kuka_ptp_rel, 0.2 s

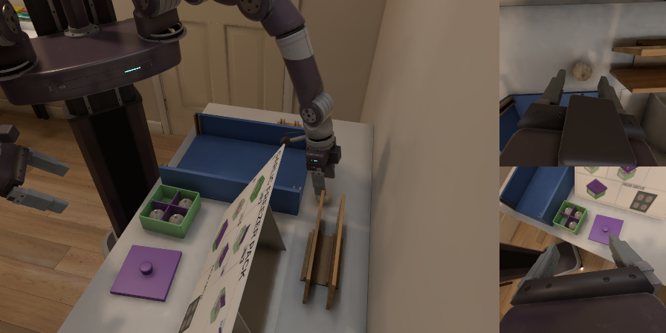R joints 23 40 12 118 66 46 17, 391 -166 245, 11 67 -73, 98 -20 -4, 94. L joints 27 72 8 73 -5 14 10, 516 425 68, 18 11 -98, 54 -84 0, 64. Torso joints 853. Base. Camera 1029 -83 751, -65 36 -67, 49 87 -2

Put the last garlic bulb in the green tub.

L: PTP_REL {A1 -0.77, A2 2.13, A3 0.21, A4 -2.94, A5 -5.55, A6 1.30, A7 13.02}
